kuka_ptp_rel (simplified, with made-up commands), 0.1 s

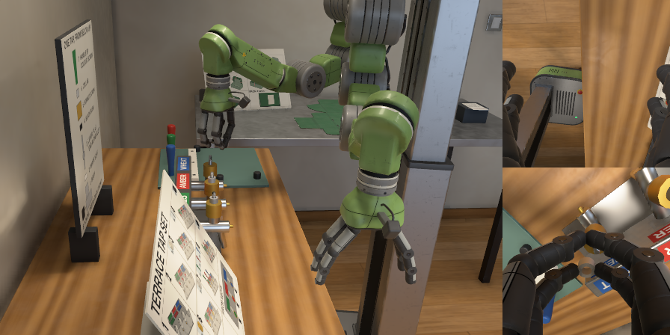R joints -39 -5 70 53 104 165 79, 419 81 204, 0 -1 -100, 43 90 -1, 0, tips 19 -6 146, 18 7 146, -18 15 147, -18 -15 147. L joints 85 -19 78 57 112 157 -146, 115 597 188, 0 0 -100, 99 13 0, 126, tips 18 74 147, 18 -74 147, -18 -74 147, -18 74 147. Torso joints 765. Base. Camera 278 1280 648, 4 -92 -39, -100 -6 4

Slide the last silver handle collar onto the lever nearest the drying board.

R: PTP_REL {A1 -0.37, A2 0.74, A3 -0.19, A4 -0.52, A5 -0.08, A6 0.09, A7 0.29}
